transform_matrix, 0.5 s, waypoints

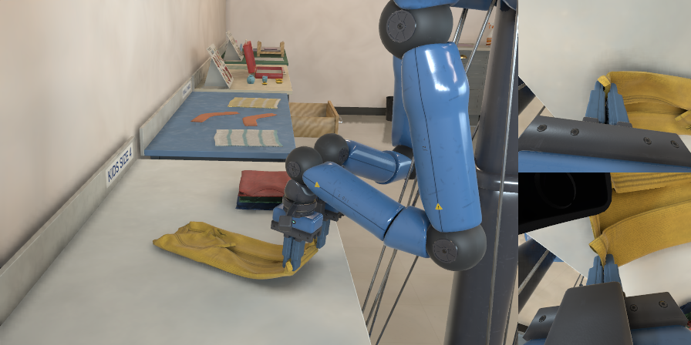R 246 3 63, 8 -2 -100, 96 -28 9, 6. L 282 126 63, 8 -3 -100, 96 -28 9, 8. Base. Camera 89 1144 605, 24 -92 -31, -97 -26 2
right matrix: 0.282 0.956 0.082 0.246 0.959 -0.281 -0.023 0.003 0.001 0.086 -0.996 0.063; gripper: 0.006
left matrix: 0.283 0.955 0.083 0.282 0.959 -0.282 -0.031 0.126 -0.006 0.088 -0.996 0.063; gripper: 0.008
base: 0.000 0.000 0.000

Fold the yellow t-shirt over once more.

right matrix: 0.282 0.956 0.081 0.246 0.960 -0.281 -0.024 0.003 0.000 0.085 -0.996 0.111; gripper: 0.004
left matrix: 0.284 0.955 0.082 0.281 0.959 -0.282 -0.030 0.127 -0.006 0.087 -0.996 0.111
